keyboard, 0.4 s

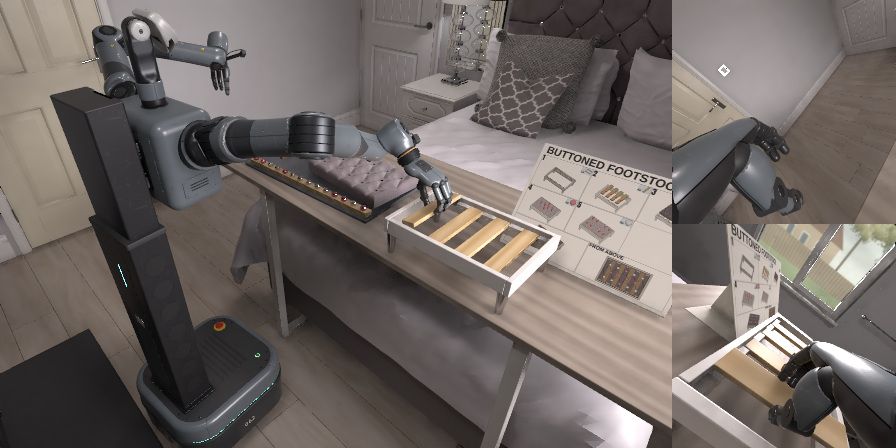R 263 640 1034, 15 99 -8, 70 -16 -69, 34, tips 17 23 123, 26 73 125, 6 73 124, -15 73 121. L -458 534 1771, 0 100 1, 38 1 -93, 52, tips 17 -13 124, 27 -81 125, 6 -81 124, -16 -81 121. Base. Camera 767, -1 56 83, 100 2 0

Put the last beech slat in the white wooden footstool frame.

R> a2 f9 s1 i1 l1 x15
